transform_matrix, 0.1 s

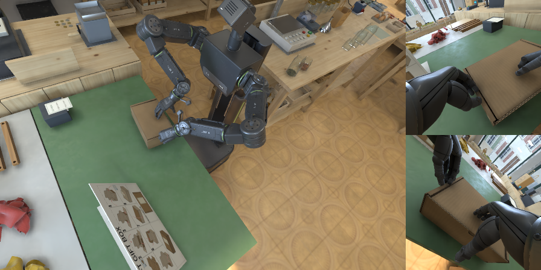R 402 -48 93, 2 -1 -100, 98 -18 2, 81, tips 13 -10 103, 18 89 104, 3 90 104, -10 90 102, -23 88 85. L 481 57 96, -23 -36 -90, -95 29 13, 12, tips 13 -27 104, 18 -51 104, 3 -52 106, -11 -52 102, -23 -54 92. Base. Camera 821 521 1036, -45 -31 -84, -75 64 16
right matrix: 0.184 0.983 0.018 0.402 0.983 -0.184 -0.006 -0.048 -0.003 0.019 -1.000 0.093; gripper: 0.081; thumb: 0.013 -0.010 0.103; index: 0.018 0.089 0.104; middle: 0.003 0.090 0.104; ring: -0.010 0.090 0.102; little: -0.023 0.088 0.085
left matrix: -0.213 -0.949 -0.232 0.481 -0.887 0.287 -0.361 0.057 0.410 0.129 -0.903 0.096; gripper: 0.012; thumb: 0.013 -0.027 0.104; index: 0.018 -0.051 0.104; middle: 0.003 -0.052 0.106; ring: -0.011 -0.052 0.102; little: -0.023 -0.054 0.092
base: 0.000 0.000 0.000

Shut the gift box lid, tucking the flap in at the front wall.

right matrix: 0.184 0.983 -0.002 0.405 0.983 -0.184 -0.001 -0.048 -0.001 -0.002 -1.000 0.102; thumb: 0.013 -0.011 0.104; middle: 0.004 0.085 0.106; ring: -0.010 0.090 0.103
left matrix: -0.203 -0.948 -0.245 0.482 -0.894 0.282 -0.349 0.058 0.400 0.148 -0.904 0.084; gripper: 0.025; index: 0.017 -0.078 0.106; middle: 0.003 -0.051 0.106
